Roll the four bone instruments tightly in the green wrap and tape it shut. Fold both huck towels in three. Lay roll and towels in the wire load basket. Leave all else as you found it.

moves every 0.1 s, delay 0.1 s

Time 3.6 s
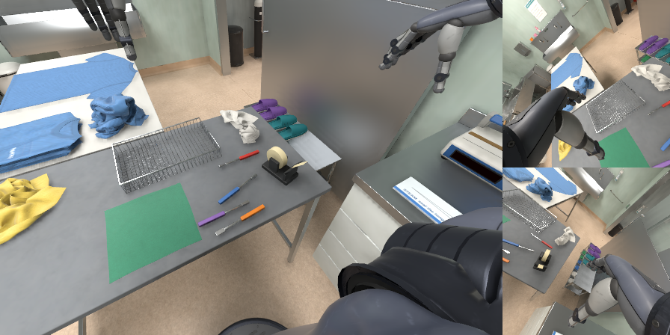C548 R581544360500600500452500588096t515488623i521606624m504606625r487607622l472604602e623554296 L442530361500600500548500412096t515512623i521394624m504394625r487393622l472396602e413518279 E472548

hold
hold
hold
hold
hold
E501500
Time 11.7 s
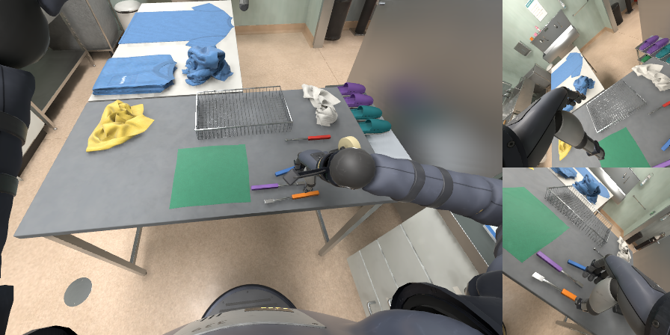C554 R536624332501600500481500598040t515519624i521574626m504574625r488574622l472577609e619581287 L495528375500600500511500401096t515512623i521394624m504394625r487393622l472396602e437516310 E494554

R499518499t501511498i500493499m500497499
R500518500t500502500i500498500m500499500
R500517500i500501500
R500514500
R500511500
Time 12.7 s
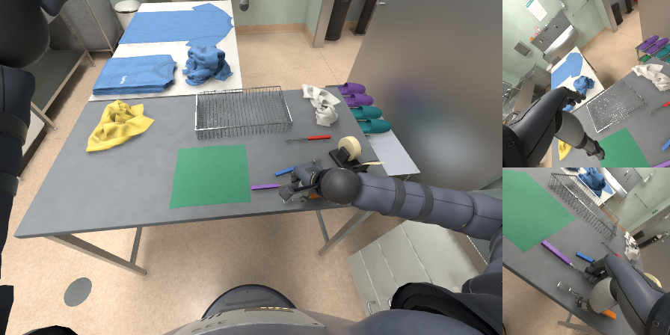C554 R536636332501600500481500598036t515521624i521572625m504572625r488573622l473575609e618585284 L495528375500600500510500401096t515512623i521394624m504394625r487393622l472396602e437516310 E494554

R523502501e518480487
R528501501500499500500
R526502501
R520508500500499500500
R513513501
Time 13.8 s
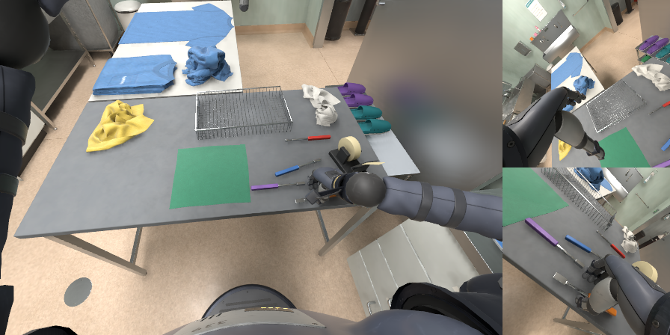C554 R550641332501600500479500598036t515521624i521572625m504572625r488573622l473575609e627576276 L495529375500600500511500401096t515512623i521394624m504394625r487393622l472396602e437516310 E494554

R500500500
R500501500
R500502500
R500503500
R500503500
R500503500
R499503499
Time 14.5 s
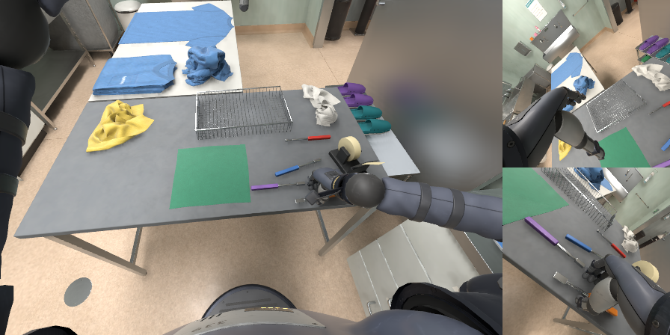C554 R550642332501600500479500598036t515521624i521572625m504572625r488573622l473575609e627576276 L495529375500600500510500401096t515512623i521394624m504394625r487393622l472396602e437516310 E494554

R499504499
R500504500
R500500500
hold
R500500500
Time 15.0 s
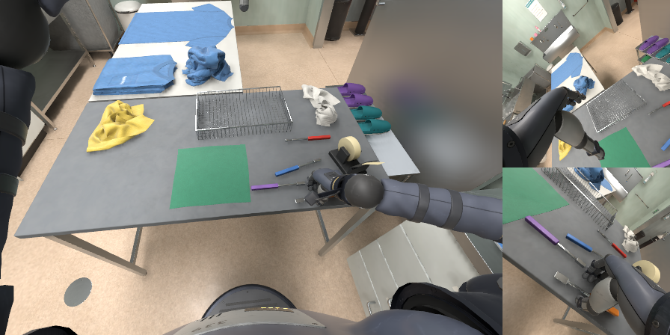C554 R550642333501600500479500598036t515521624i521572625m504572625r488573622l473575609e627576276 L495529375500600500510500401096t515512623i521394624m504394625r487393622l472396602e437516311 E494554

hold
hold
hold
hold
hold
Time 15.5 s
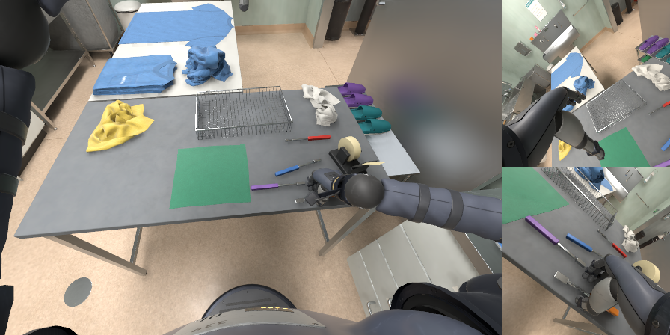C554 R550642332501600500479500598036t515521624i521572625m504572625r488573622l473575609e627576276 L495529375500600500511500401096t515512623i521394624m504394625r487393622l472396602e437516310 E494554

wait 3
R505498500500500501500t500504500i500496500m500496500r500496500l500496500
R511497500t500508499m500498500
R514498500t501519496i500490498m500495499
R513499500t503527491i500486496m500492497
R513501500t500496501i500501500m500499500
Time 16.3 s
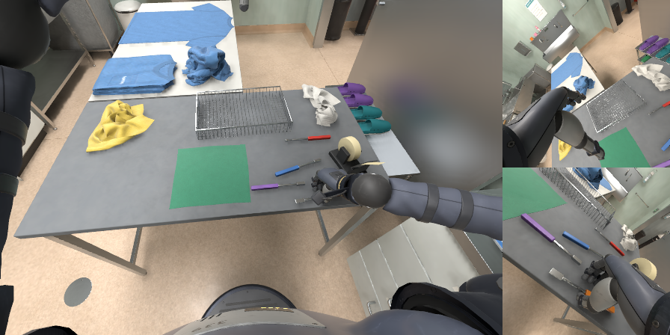C554 R554642332500600500479500598017t516534622i521565624m504568625r488569622l472571609e630572272 L495529375500600500510500401096t515512623i521394624m504394625r487393622l472396602e437516310 E494554

R513501500t499486504
R508501500t498481505
Rt499492502
R500500500t500498500
hold
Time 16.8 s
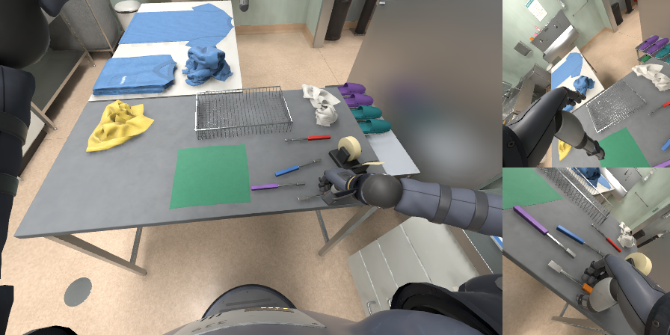C554 R559642332500600500479500598028t515525625i521568625m504568625r488569622l472571609e631569270 L495529375500600500510500401096t515512623i521394624m504394625r487393622l472396602e437516310 E494554

Rt500506500i500497500m500496500r500496500l500496500
Ri500496500m500495500r500495500l500495500
Rt500505500r500495500l500495500
Rt500505500i500496500m500495500r500495500l500495500
Rt500505500i500496500m500495500r500495500l500495500
Rt500505500i500496500m500495500r500495500l500495500
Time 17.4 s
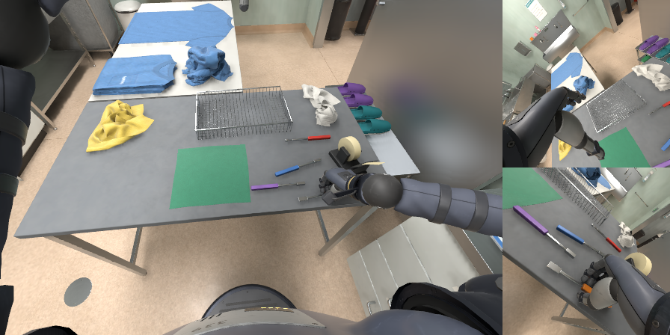C554 R559642332500600500479500598015t515532625i521563625m504562625r488562622l472564609e631569270 L495529375500600500510500401096t515512623i521394624m504394625r487393622l472396602e437516310 E494554

Rt500505500i500496500m500495500r500495500l500495500
Rt500500499i500496500m500500499r500495500l500495500
Ri500496500m500501499r500494500l500495500
Ri500496500r500494500l500495500
Rt500502500i500500499m500499500r500499500l500498500
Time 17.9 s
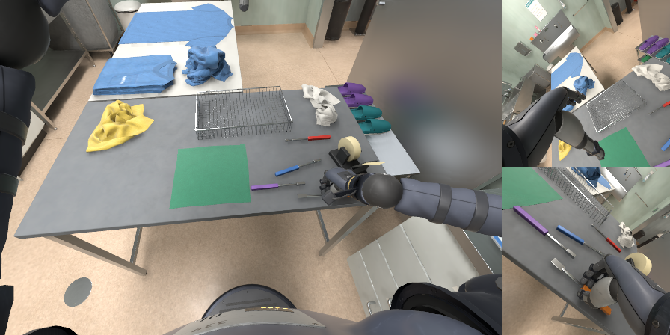C554 R559642332500600500479500598011t515533624i521557625m504560625r487555622l472556609e631569270 L495529375500600500510500401096t515512623i521394624m504394625r487393622l472396602e437516310 E494554

Rt500510498i500498499m500498500
Rt501517495i500495498m500496499
Rt501518493i499492497m500496498r500499499
Rt501516494r500496498
Ri499490497m500495498r501495498
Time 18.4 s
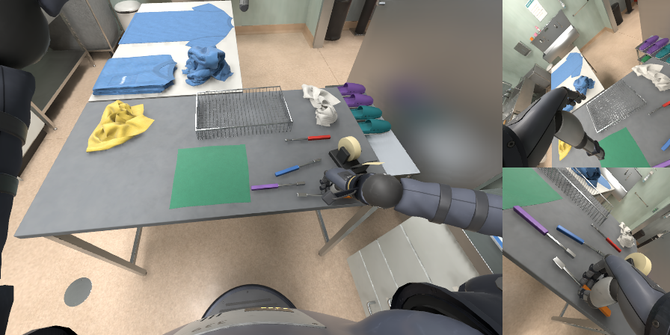C554 R559642332500600500479500598007t516537624i521557625m504559625r487555622l472555609e632569270 L495529375500600500510500401096t515512623i521394624m504394625r487393622l472396602e437516310 E494554

Rt500514495r501496498
Rr501497499
Rt500515495r500498499
R500499500
R500491500
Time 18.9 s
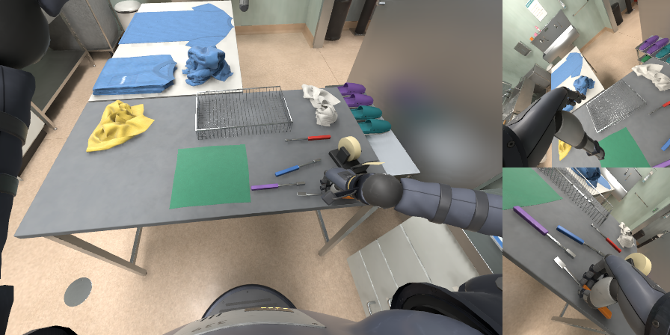C554 R559642333500600500479500598006t516536624i520557625m504558625r487554622l472555609e632569270 L495529375500600500510500401096t515512623i521394624m504394625r487393622l472396602e437516310 E494554

R499481500
R493474501t499511496l500499500
R485474502t501509496m501493497
R472483505500499500500t502508497
R462493507500498500500m500499500
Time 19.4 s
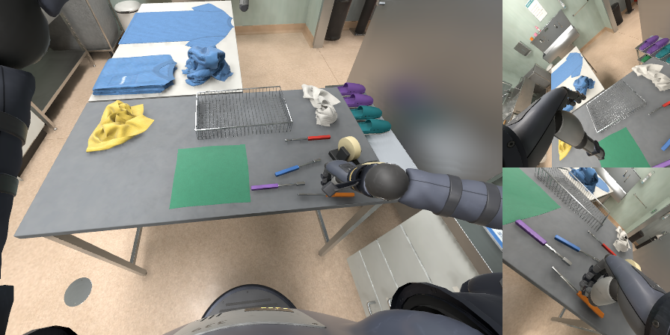C554 R554631333500600500479500598000t514546621i520552624m504554623r488552621l472554609e630570275 L495529375500600500511500401096t515512623i521394624m504394625r487393622l472396602e437516311 E494554

R465499506t501495503i501499501m500499502r500499501l501499500
R482500503t501496503
Ri500497500m500497501
R501500499t501499501i500499500m500501500l500499500
Rt501506498i499495498m500498499
